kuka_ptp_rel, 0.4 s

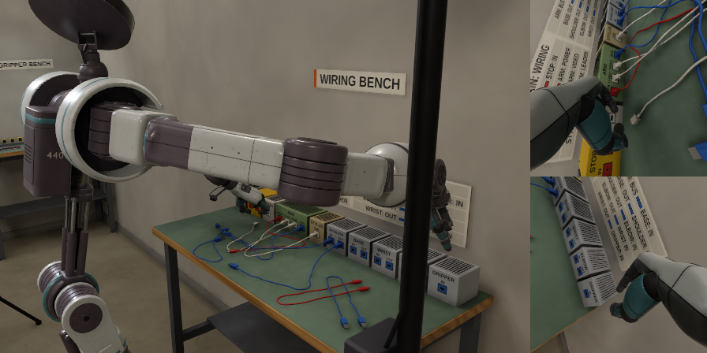R joints 89 71 -92 83 80 -35 -25, 762 -582 204, 22 -33 -92, 83 56 -1, 14, tips 22 34 153, 23 82 155, 9 54 93. L joints 96 51 -124 101 12 -30 44, 729 271 56, 44 33 -83, -62 79 -2, 15, tips 25 -33 133, 26 -83 135, 8 -54 93. Torso joints 558. Base. Camera -370 -1276 739, 58 77 -27, 80 -60 -2

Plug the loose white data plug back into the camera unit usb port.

R: PTP_REL {A1 -0.02, A2 0.06, A3 0.00, A4 0.06, A5 0.00, A6 0.03, A7 0.01}
R: GRIP(14.9)
L: PTP_REL {A1 -3.74, A2 -0.95, A3 1.92, A4 -2.44, A5 -2.58, A6 0.46, A7 1.20}
L: GRIP(14.7)
